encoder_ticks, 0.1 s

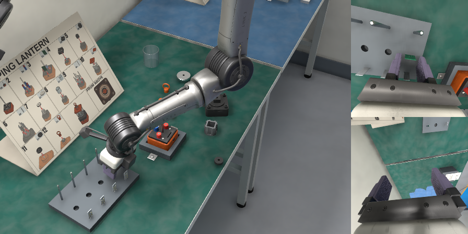R joints 47 16 -37 86 41 -115 38, 576 -150 359, 0 0 -100, 0 100 0, 94. L joints 3 4 -31 84 19 -78 113, 357 39 40, -2 -26 -97, -100 9 0, 37. Torso joints 587. Base. Camera 1008 584 1046, -63 -34 -70, -47 88 -1
2585,2235,1624,3031,2517,738,2484,94,2077,2093,1694,3003,2259,1162,3333,37,587,0,0,2048

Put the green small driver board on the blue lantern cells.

2585,2235,1624,3031,2517,738,2484,94,2077,2093,1694,3003,2259,1162,3332,13,586,0,0,2048
